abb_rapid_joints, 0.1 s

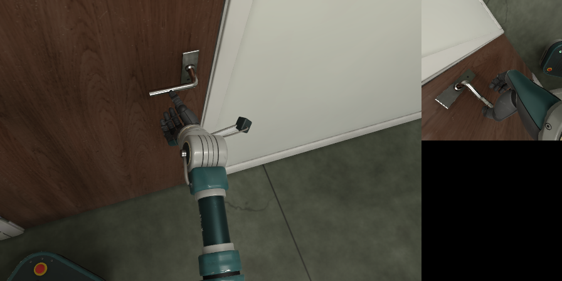R joints 82 68 -80 103 -80 48 -27, 610 -184 1028, 59 80 -11, 3 -16 -99, 48, tips 15 16 124, 21 78 125, 4 78 125, -12 79 122, -28 81 109. Torso joints 653. Camera 217 -373 1786, 42 9 -90, 44 -89 12
MoveAbsJ [81.7,68.4,-79.5,103.4,-79.8,48.1,-27.2], vmax, fine, tool0;
g_MoveTo 47.7;
Set_thumb [15.3,15.6,124.0];
Set_index [21.0,78.1,125.2];
Set_middle [4.1,78.5,124.8];
Set_ring [-12.4,79.0,121.7];
Set_little [-27.7,80.7,109.4];
Set_torso [652.9];

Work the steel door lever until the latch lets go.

MoveAbsJ [81.8,68.6,-79.5,103.7,-79.9,48.1,-26.9], vmax, fine, tool0;
g_MoveTo 47.9;
Set_thumb [14.6,15.6,123.7];
Set_index [20.9,78.3,125.2];
Set_middle [4.1,78.7,124.9];
Set_ring [-12.5,79.4,121.7];
Set_little [-27.7,80.6,109.5];
